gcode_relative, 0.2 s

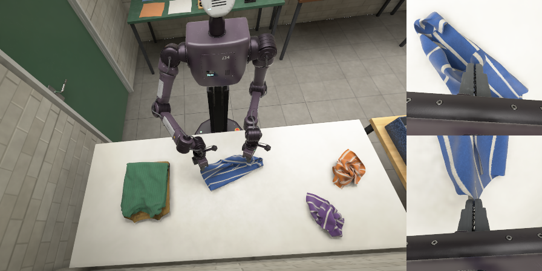R 520 -119 925, 32 2 -95, 86 40 30, 2. L 480 156 926, 33 -2 -94, 81 -50 29, 1. Base. Camera 855 -23 2014, -45 -7 -89, 1 100 -9

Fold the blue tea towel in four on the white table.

T1 G91 G1 X-3.3 Y-9.7 Z22.0 A1.9 B-4.8 C-4.8 S0.9
T2 G91 G1 X6.7 Y10.6 Z21.9 A-2.8 B-4.2 C5.9 S0.0
